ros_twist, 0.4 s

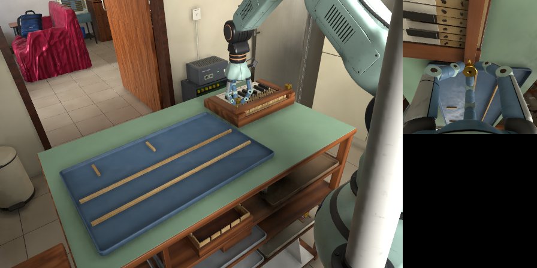R 571 -106 929, -1 0 -100, -91 40 1, 21, tips 0 -19 145, 16 9 146, -16 9 146. Base. Camera -159 542 1415, 70 -46 -55, -57 -82 -5

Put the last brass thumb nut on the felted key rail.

twist: {linear: {x: 0.004, y: -0.002, z: -0.004}, angular: {x: -0.01, y: 0.00, z: 0.05}}
gripper: {position: 0.007}
thumb: {thumb_x: 0.000, thumb_y: 0.000, thumb_z: 0.000}
index: {index_x: 0.000, index_y: 0.000, index_z: 0.000}
middle: {middle_x: 0.000, middle_y: 0.000, middle_z: 0.000}
cmd_vel: {linear: {x: 0.000, y: 0.000}, angular: {z: 0.000}}
